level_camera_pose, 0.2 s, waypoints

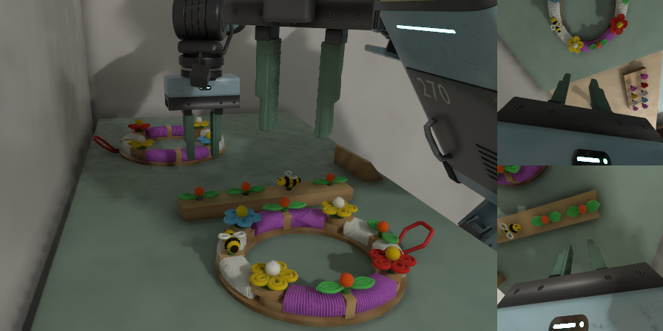R -71 220 695, 0 100 0, -95 0 -30, 29. L 41 85 360, -1 100 0, 93 1 -37, 36. Base. Camera 305, 1 33 94, 100 -2 0
R482555424500600500405500470029 L510521340499600500593501463036 B500500500

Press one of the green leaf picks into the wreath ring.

R483556409500600500405500469029
